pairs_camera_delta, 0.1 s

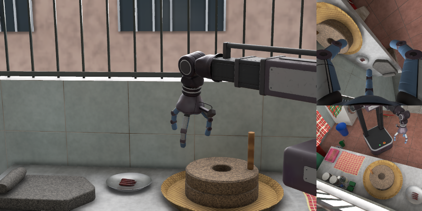R 98 92 1664, -4 88 47, -97 7 -21, 110, tips 0 -65 147, 53 31 147, -53 31 147. Camera 834, -1 -97 -22

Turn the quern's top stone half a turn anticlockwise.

position x=+32 y=-31 z=+43 rotation rx=+12.3 ry=+19.4 rz=+11.1 grip=-18 thumb thumb_x=+0 thumb_y=+7 thumb_z=+0 index index_x=-10 index_y=-6 index_z=+0 middle middle_x=+10 middle_y=-6 middle_z=+0
